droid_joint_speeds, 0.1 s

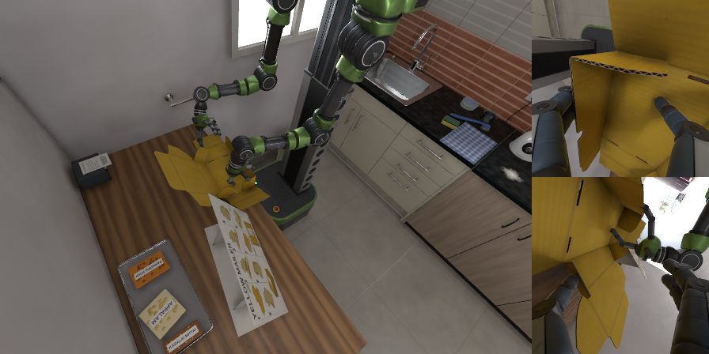R joints 11 -2 93 42 -72 -118, 506 -95 951, 13 96 -23, -51 27 82, 118, tips 0 -69 145, 12 66 147, -12 66 147. L joints -11 3 96 0 -81 -162, 452 118 883, -38 -12 -91, 92 6 -39, 94, tips 0 57 146, 12 -53 148, -12 -55 147. Torso joints 729. Base. Camera 831 674 1834, -40 -42 -81, -81 57 11

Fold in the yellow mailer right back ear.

[-0.35, 0.07, -0.21, 0.14, 0.23, 0.19, 0.09, 0.000, 0.000, 0.000, 0.000, 0.000, 0.000, 0.000, 0.000, 0.000, 0.00, 0.00, -0.01, 0.00, 0.00, 0.00, 0.26, 0.000, 0.000, 0.000, 0.000, 0.000, 0.000, 0.000, 0.000, 0.000, 0.000, 0.000, 0.000, 0.00]
